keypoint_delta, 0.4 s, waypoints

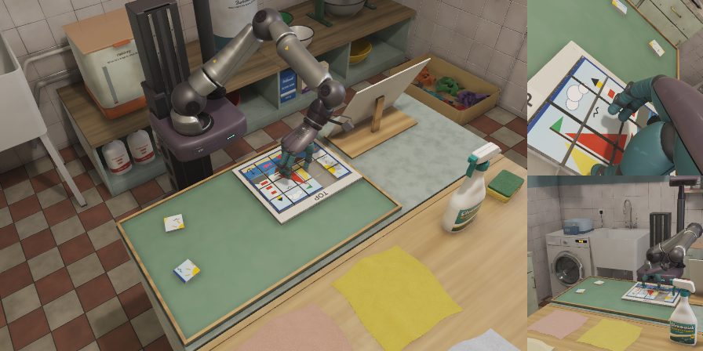R 51 888 915, -9 99 -6, -80 -11 -59, 57, tips 15 10 125, 24 82 125, 6 83 126, -10 41 65, -22 40 58. Base. Camera 950, -4 70 71, 100 5 0

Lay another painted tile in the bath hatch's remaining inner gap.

R354488425482498520544505480t501500500i500500500r500500501l500499501 B500500500
